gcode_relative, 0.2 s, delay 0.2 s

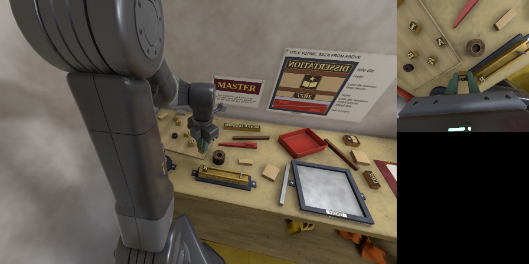R 305 -265 96, 1 0 -100, -96 -27 -1, 21. Camera -96 -39 604, 65 -34 -68, -46 -89 0

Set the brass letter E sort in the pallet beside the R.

G91 G1 X-25.6 Y-0.6 Z-5.8 A0.3 B0.2 C-20.8 S0.0
